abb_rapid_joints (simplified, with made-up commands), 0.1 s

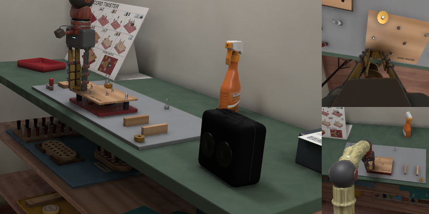R joints -13 3 31 97 0 49 -9, 530 116 83, 0 0 -100, 37 -93 0, 35. Torso joints 294. Base. Camera 68 -1362 435, 44 86 -26, 89 -44 7
MoveAbsJ [-13.1,3.1,30.9,97.4,-0.2,48.6,-8.8], v10, fine, tool0;
g_MoveTo 34.6;
Set_torso [294.5];
Set_base [0.0,0.0,0.0];

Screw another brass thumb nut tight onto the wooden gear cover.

MoveAbsJ [-13.0,3.2,30.9,97.4,0.0,48.5,-36.2], v10, fine, tool0;
Set_base [0.2,0.0,0.0];
